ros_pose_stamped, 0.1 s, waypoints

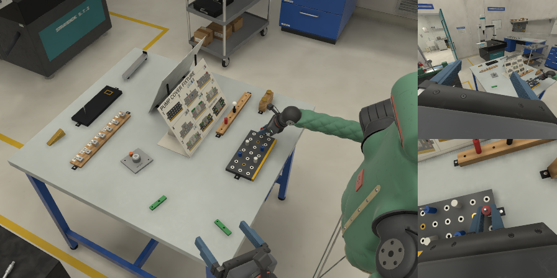R 456 -631 60, 59 -22 -78, -35 -94 0, 16. L 527 306 693, 65 -76 -7, -74 -61 -30, 110. Base. Camera 468 743 1491, 12 -66 -74, -99 -15 -3
right_pose: {position: {x: 0.4560, y: -0.6312, z: 0.0601}, orientation: {x: 0.928, y: -0.166, z: 0.327, w: 0.060}}
right_gripper: {position: 0.0163}
left_pose: {position: {x: 0.5266, y: 0.3062, z: 0.6927}, orientation: {x: 0.612, y: -0.402, z: 0.655, w: 0.188}}
left_gripper: {position: 0.1100}
base: {forward: 0.0000, left: 0.0000, turn_left: 0.000}

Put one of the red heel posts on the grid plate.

right_pose: {position: {x: 0.4557, y: -0.6306, z: 0.0499}, orientation: {x: 0.927, y: -0.171, z: 0.327, w: 0.062}}
right_gripper: {position: 0.0000}
left_pose: {position: {x: 0.5265, y: 0.3069, z: 0.6926}, orientation: {x: 0.612, y: -0.402, z: 0.655, w: 0.187}}
